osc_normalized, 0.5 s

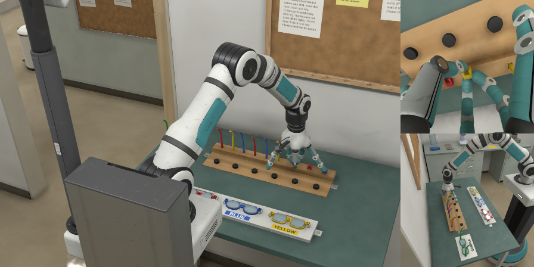R 644 -168 56, 5 0 -100, 96 29 4, 15, tips 0 -14 146, 90 -29 145, 9 12 145, -10 14 147, -98 -32 141. Base. Camera -775 -559 1146, 74 40 -55, 44 -89 -5

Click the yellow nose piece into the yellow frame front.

[-0.731, -0.179, 0.001, -0.036, 0.034, 0.027, 1.00, 0.000, 0.000, 0.000, -0.006, -0.001, 0.000, -0.002, 0.007, 0.006, 0.000, 0.000, 0.000, 0.000, 0.000, 0.000, 0.000, 0.000, 0.000]
